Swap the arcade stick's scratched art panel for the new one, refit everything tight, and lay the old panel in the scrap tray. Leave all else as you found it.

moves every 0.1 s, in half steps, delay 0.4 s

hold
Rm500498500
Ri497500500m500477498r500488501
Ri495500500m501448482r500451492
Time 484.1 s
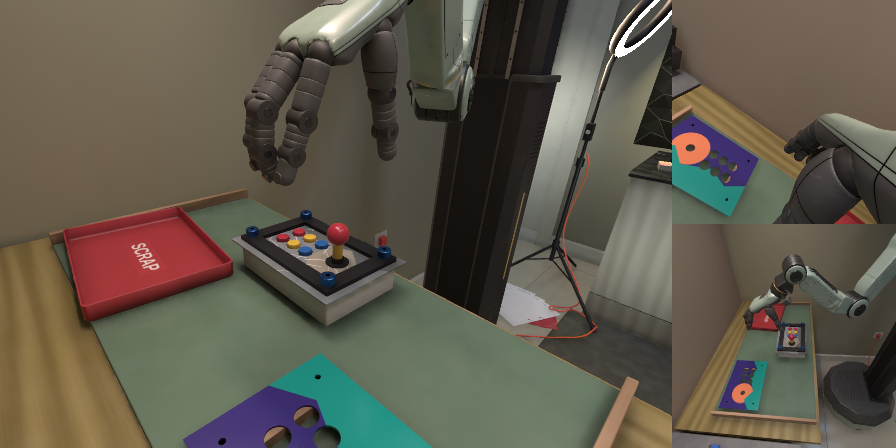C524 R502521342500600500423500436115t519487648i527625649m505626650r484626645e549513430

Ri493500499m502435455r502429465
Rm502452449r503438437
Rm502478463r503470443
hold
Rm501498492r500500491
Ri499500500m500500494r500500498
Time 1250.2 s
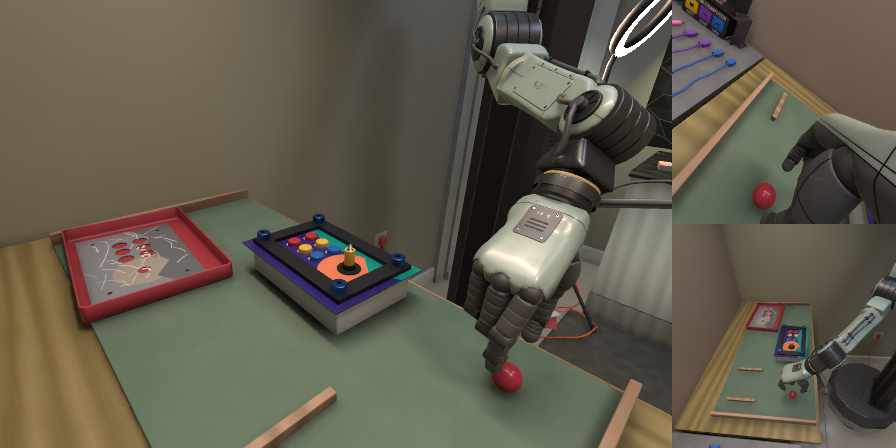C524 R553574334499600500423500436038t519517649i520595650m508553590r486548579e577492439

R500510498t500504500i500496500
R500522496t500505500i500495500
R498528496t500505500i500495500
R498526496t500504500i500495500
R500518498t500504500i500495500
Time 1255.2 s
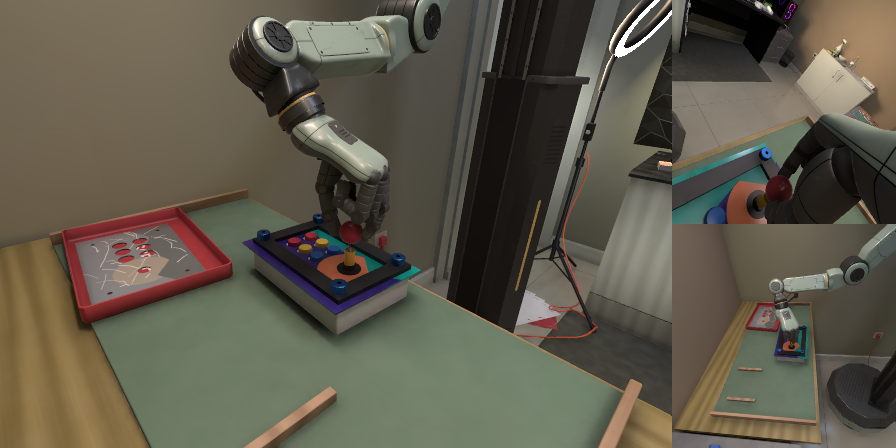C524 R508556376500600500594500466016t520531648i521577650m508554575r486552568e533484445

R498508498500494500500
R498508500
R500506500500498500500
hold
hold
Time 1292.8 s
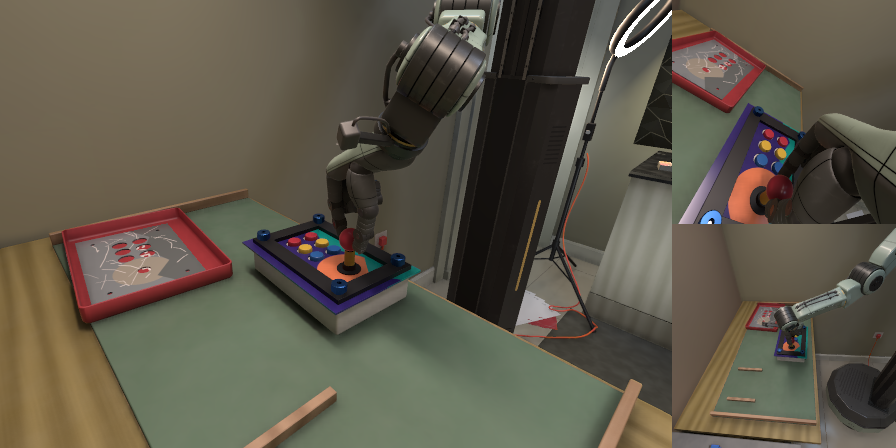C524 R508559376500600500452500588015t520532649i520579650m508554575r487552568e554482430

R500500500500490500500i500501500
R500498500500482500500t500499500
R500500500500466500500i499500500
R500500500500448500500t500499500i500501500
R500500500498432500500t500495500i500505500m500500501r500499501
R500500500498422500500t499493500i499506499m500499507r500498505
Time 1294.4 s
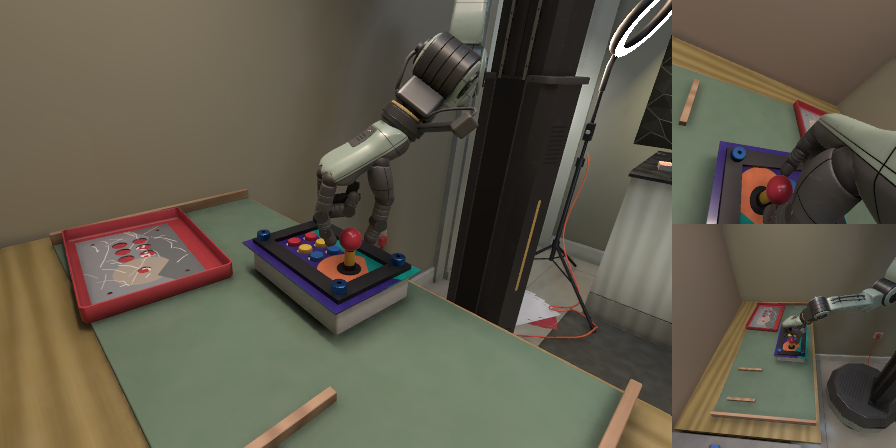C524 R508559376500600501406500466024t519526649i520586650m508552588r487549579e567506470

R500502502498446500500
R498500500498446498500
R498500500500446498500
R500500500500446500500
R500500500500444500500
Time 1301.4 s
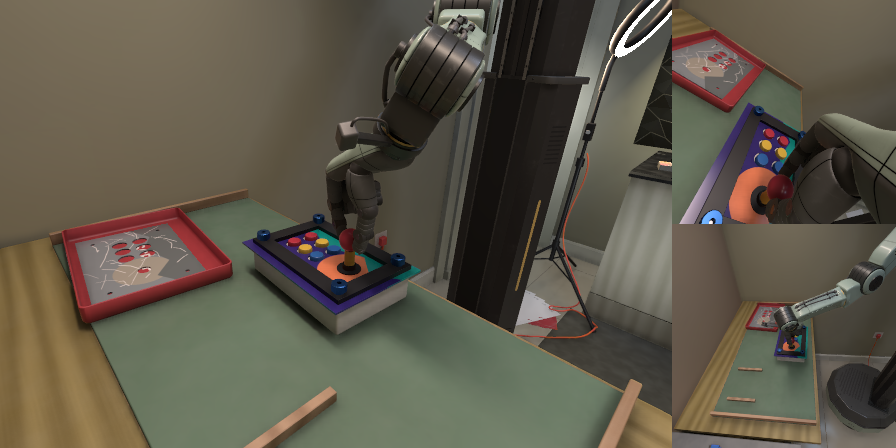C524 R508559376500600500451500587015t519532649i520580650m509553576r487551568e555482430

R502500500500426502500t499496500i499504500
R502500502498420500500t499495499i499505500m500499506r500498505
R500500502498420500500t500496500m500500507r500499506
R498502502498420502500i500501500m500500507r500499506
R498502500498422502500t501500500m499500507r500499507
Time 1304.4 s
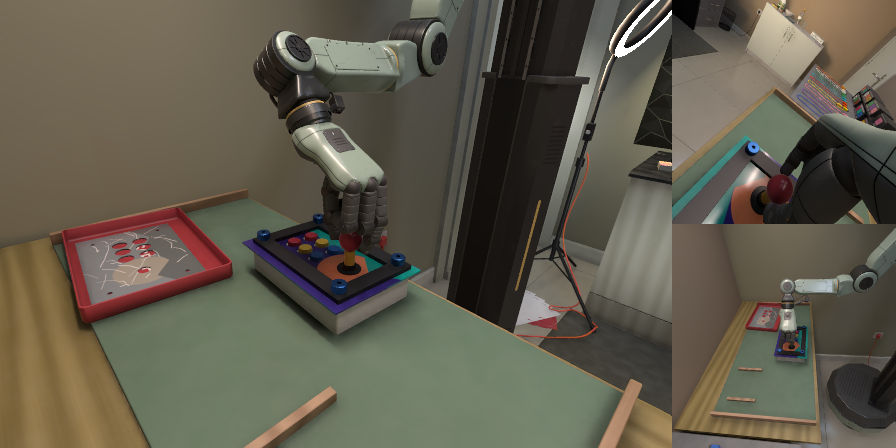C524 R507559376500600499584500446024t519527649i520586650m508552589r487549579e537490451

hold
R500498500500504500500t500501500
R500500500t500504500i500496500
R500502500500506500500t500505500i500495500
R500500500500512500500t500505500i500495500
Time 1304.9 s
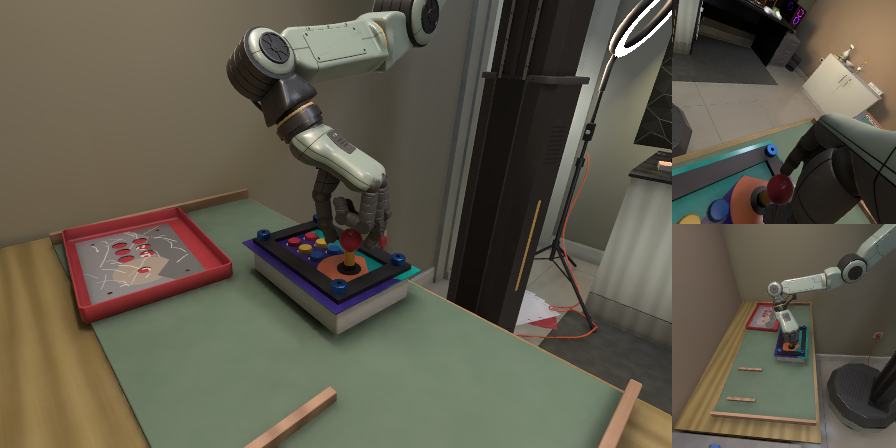C524 R508559376500600500596500471024t519527649i520586650m508552589r487549579e531481443

R500500500500522500500t500504500i501495500
R500500502500532500500t500504500i501495500
R502500502500540500500t500501500i500499500
R502500500500548500500t501506498i500494498m500500499r500500499
R500500500500556500500t502512497i501488497m500500496r500500496
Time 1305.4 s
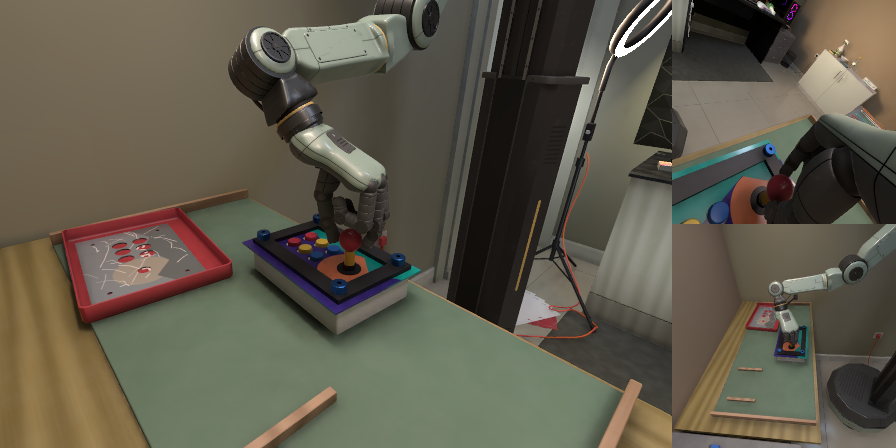C524 R507559376500600500593500463017t519531649i520582650m508552589r487549579e533485446

R500500500498560500500t503516496i502485496
R500500500498562500500m500500496r500500496
R500500502500564502500t502516496m500500496r500500497
R500500502500564502500m500500496r500500497
R500500500500562500500m500500496r500501497
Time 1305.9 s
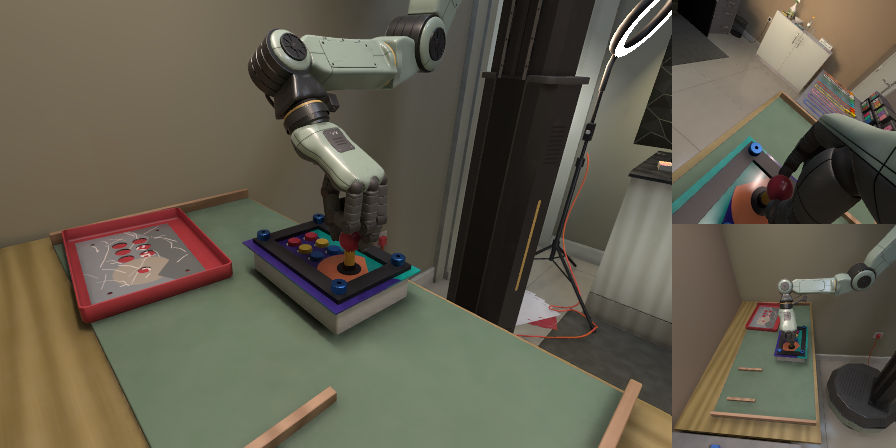C524 R508559376500600501567500426015t519532648i520580650m508552587r487549577e543496459

R500500500500562500500
R502500500498562502500t503515496m500500496r500501497
R502500500498560502500
R500500500500558502500m500500497r500501497
R500500500500558500500m500501498
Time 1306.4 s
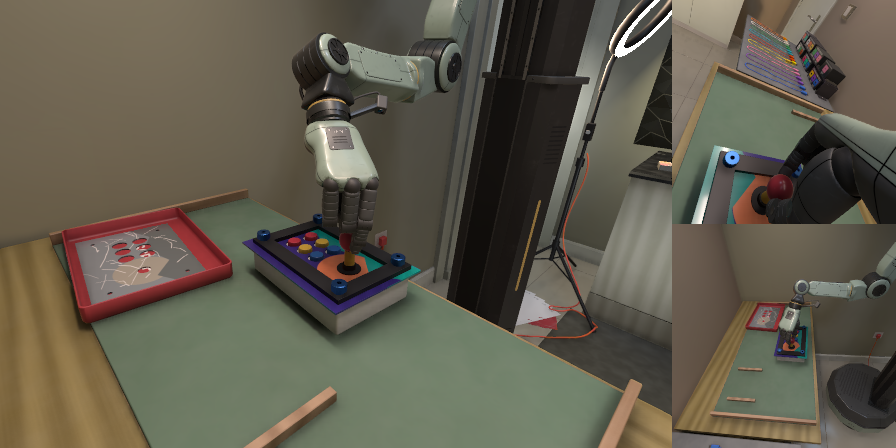C524 R507559376501600501507501400014t519533648i520579650m508552581r487550572e556504471

R500500500500556500500
R502500500502554502500m500501499r500501499
R502500500502554502500
R500500500500556500500
R500500500500556500500
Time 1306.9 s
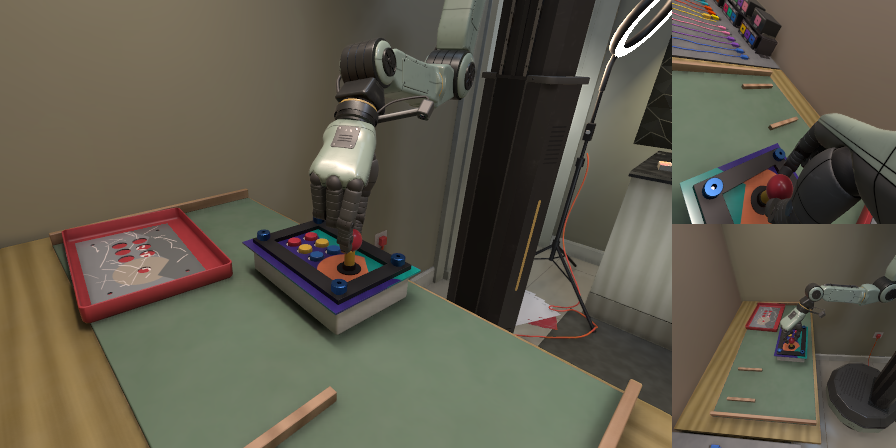C524 R507559376501600500452500412015t520533648i520579650m508553577r487551568e565507477

R500500500500558500500
R500500500502562500500
R500500500502564500500
R500500500500564500500
R500500500500564500500
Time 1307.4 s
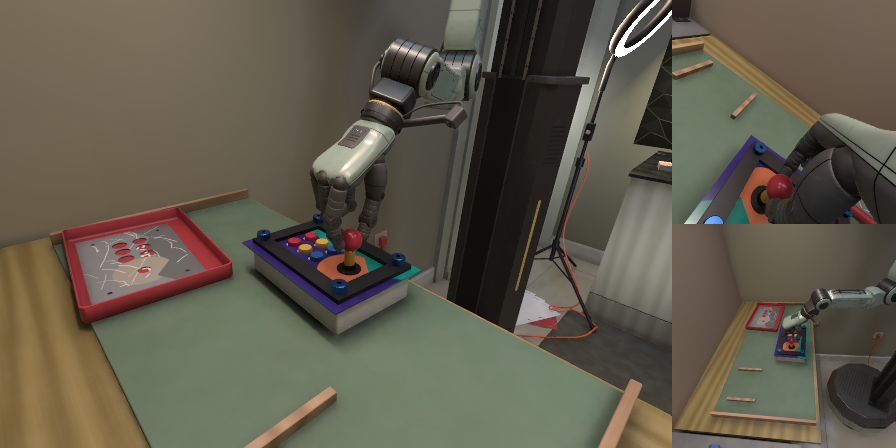C524 R508559376500600500417500445015t519533648i521579650m508554576r487552568e568507474

R500500500502564500500t507515496
R500500502502564500500
R500500504502564500500t513516497
R500498498500560500500
R498498494500550498500
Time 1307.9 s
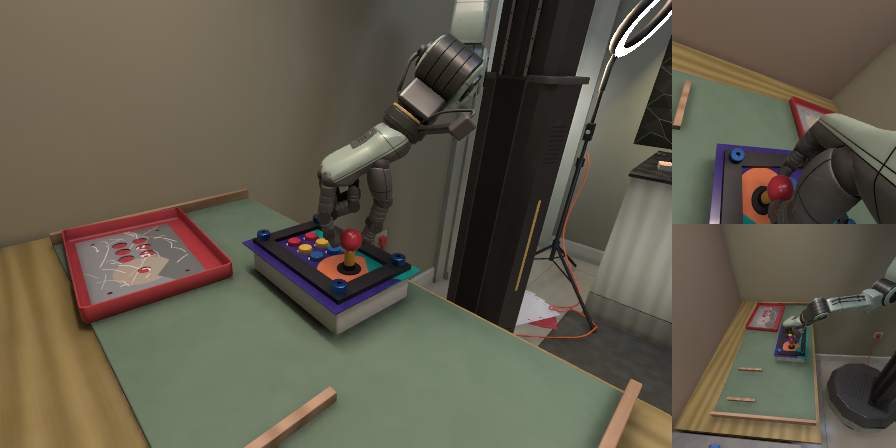C524 R508559376500600499400500508014t512533648i522579650m508554576r487552568e566502460

R498498494500534498500t515515497
hold
R500496498500504500500
hold
R498498494
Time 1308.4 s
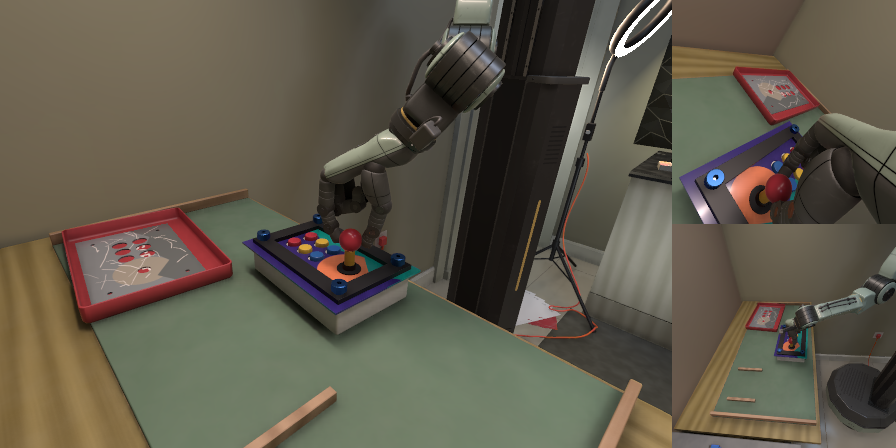C524 R508560376500600500415500552014t514533648i521579650m508554576r487552568e562495445

hold
hold
R496498492498520500500
R496498492498538500500
R496498490498546498500
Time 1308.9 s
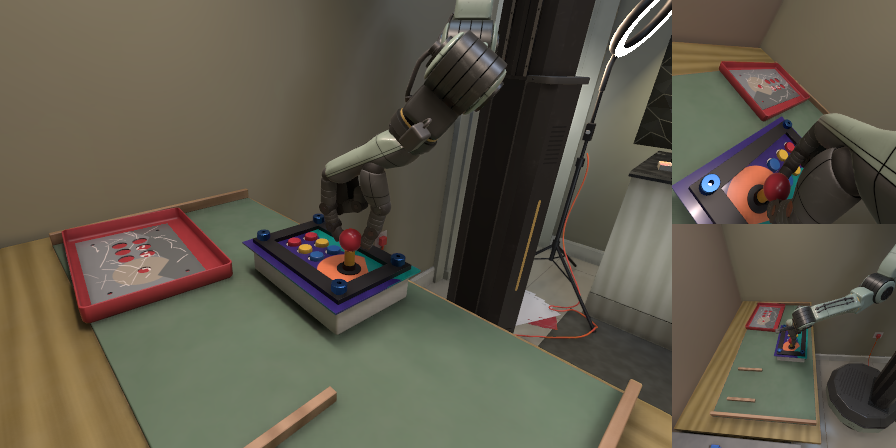C524 R508560377500600501417499555014t517533648i521578650m508554576r487552568e562495445

R494498490498548498500
R494498490498542500500
R494496492500536500500
R494498498500522498500t509516496i500492498
Rt507515496i500494498
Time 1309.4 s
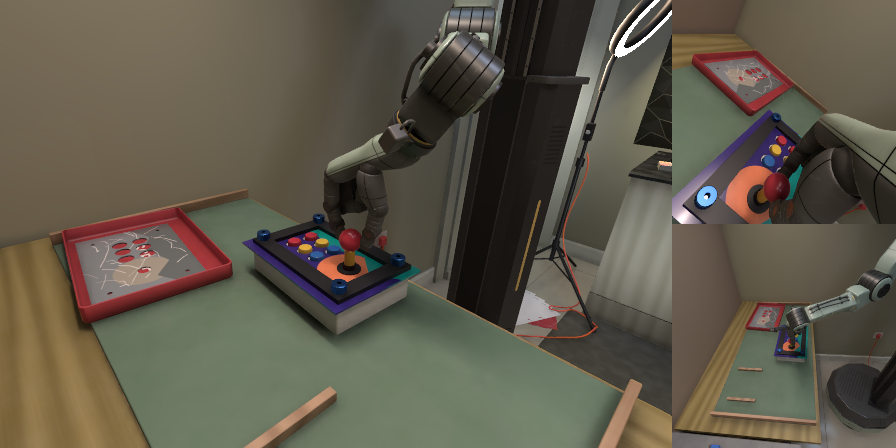C524 R508560377500600500439500579012t514534648i521577649m508554576r487552568e558487435

hold
hold
R498500500500500500500
Rt507514496
Rt506514496
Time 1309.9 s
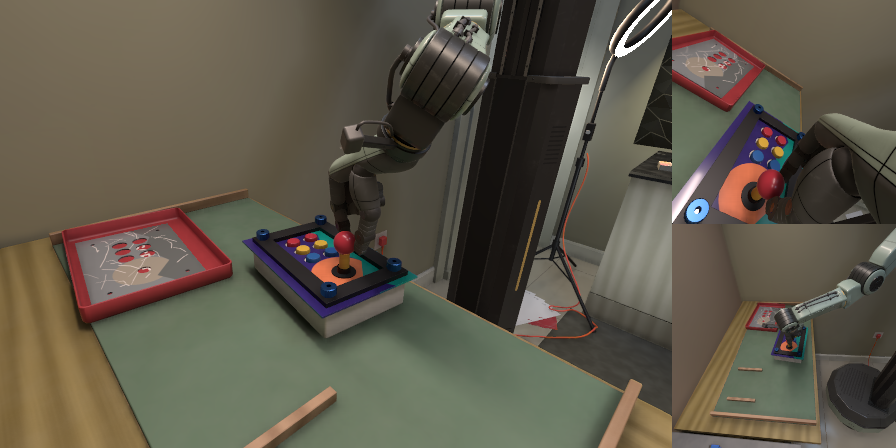C524 R509560376500600501452499588010t521535648i521573648m508554576r487552568e555481429

hold
Rt504512497i500495499
Rt502505499i500498500
Rt500499500i500501500
hold
Rt501500500i500501500
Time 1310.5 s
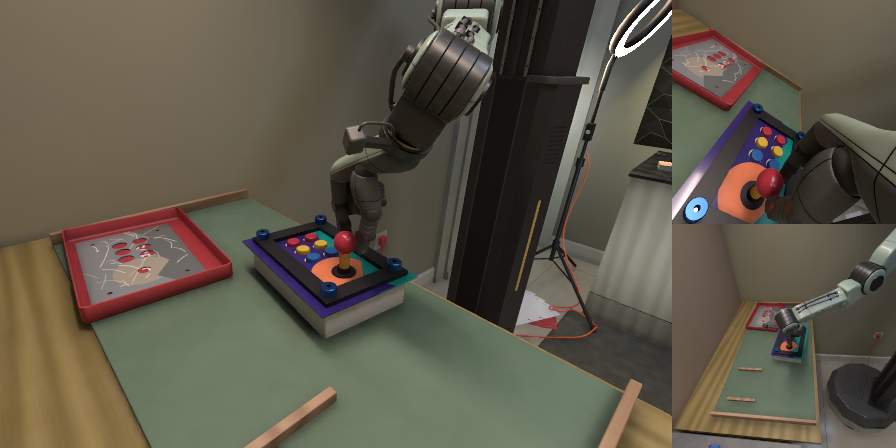C524 R509560376500600501453499588010t521535648i521574649m508554576r487552568e555481429

Rt501500500i500501500
Rt502499500i500503500
Rt502495499i499507500m500500502r500499502
R500500500t501490500i499512501m500500505r500498506
Rt500485500i499515501m500500507
Rt498487500i499514501m500500507r500499507
Rt498493500m500500507r500499506
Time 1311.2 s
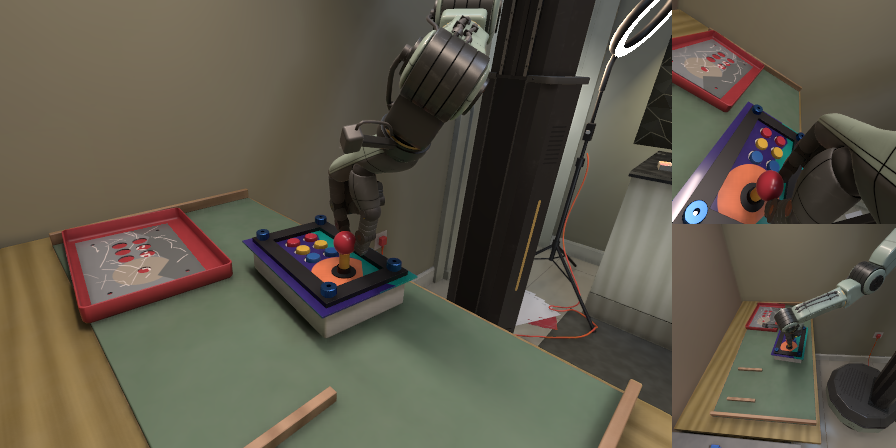C524 R508560376500600501453499588016t521531648i521577649m508554576r487551568e555481429

Rm500499506r500499506
Ri500502500
Rm500499502
R496498500t500501500
R492494500498500500500m500500501
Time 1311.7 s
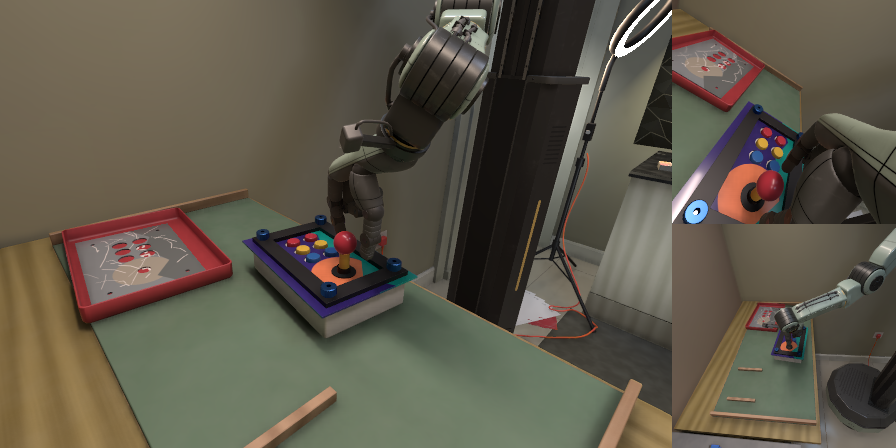C524 R508560376500600501453499588039t520516648i520595650m508553587r487549578e555481429

R494482500
R498468500500496500500
R500464502500480500500
R502466506500462500500
R502468510500454500500
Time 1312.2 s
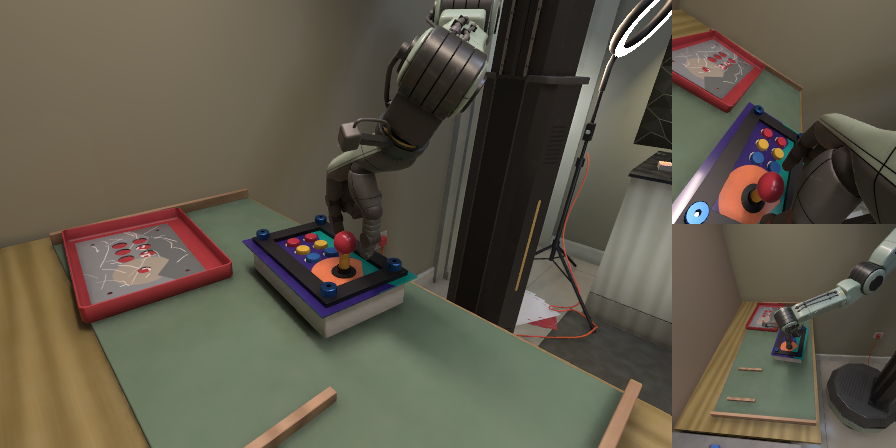C524 R507559376500600500452500588039t519517648i520596650m508552589r487549580e554482430

R502470512500450500500
R503472514500444500500
R505472514500440502500
R505472518500438502500
R505472522500432500500
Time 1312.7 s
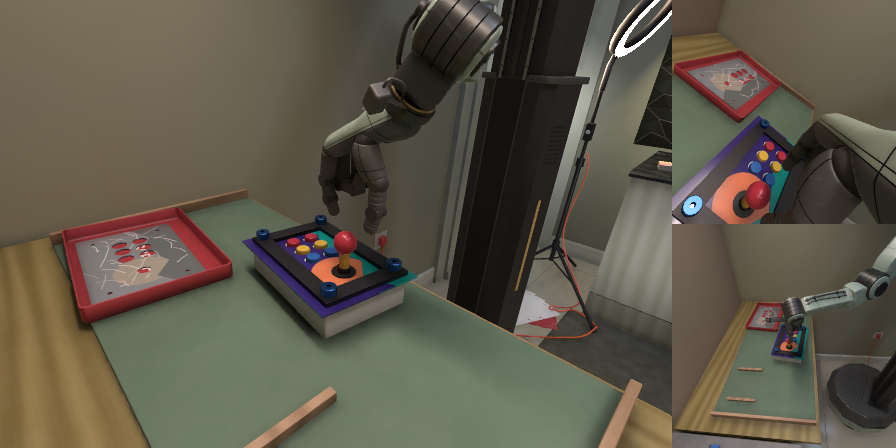C524 R508548378501600500426501567038t519517648i520596650m508552590r487549580e560493442

R505472526500434500500
R503472524500442502500
R503478520500456502500
R503484514500470500500
R502490508500482500500
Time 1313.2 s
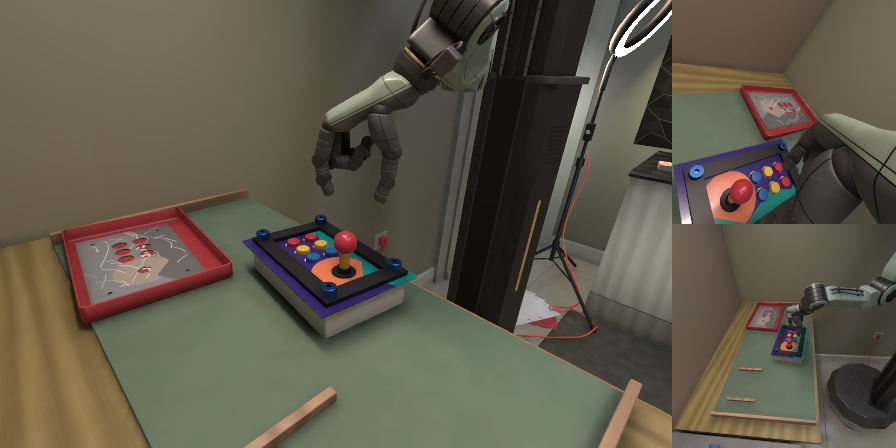C524 R509540383501600500401501512038t519517648i520596650m508552590r487549580e566504462

R500496504500492500500
hold
hold
hold
hold
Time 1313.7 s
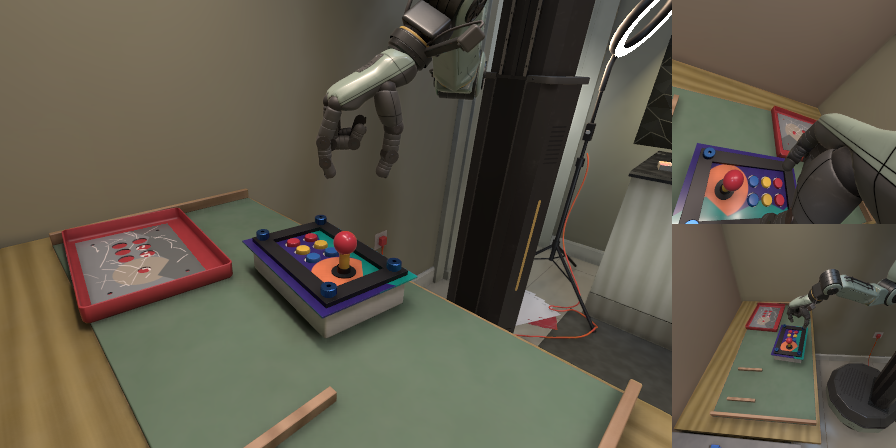C524 R509536386500600500401500486038t519517648i520596650m508552590r487549580e568506471

hold
hold
hold
hold
hold
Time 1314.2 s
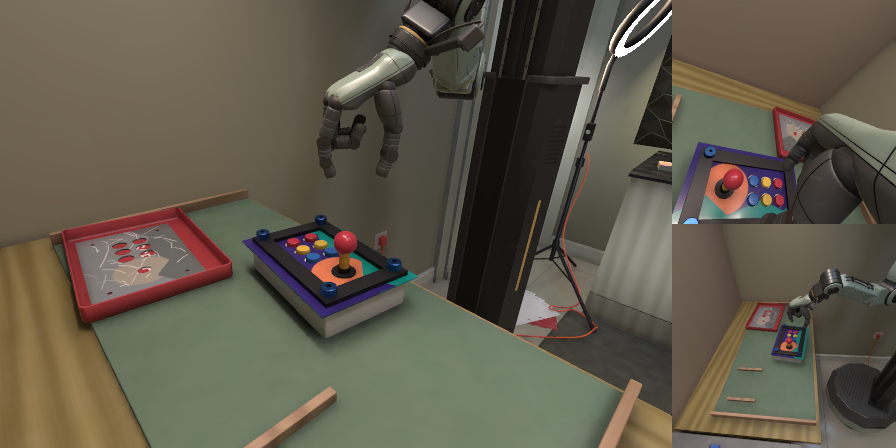C524 R509536386500600500401500486038t519517648i520596650m508552590r487549580e568506471

hold
hold
hold
hold
hold
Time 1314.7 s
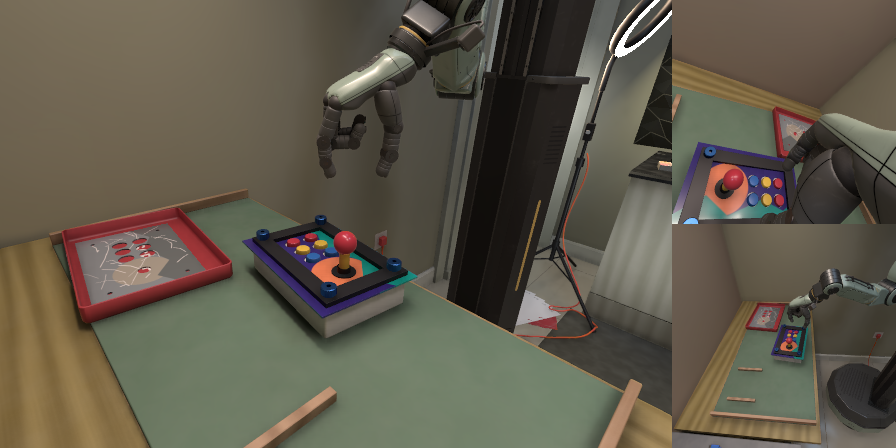C524 R509536387500600500401500486038t519517648i520596650m508552590r487549580e568506471

done
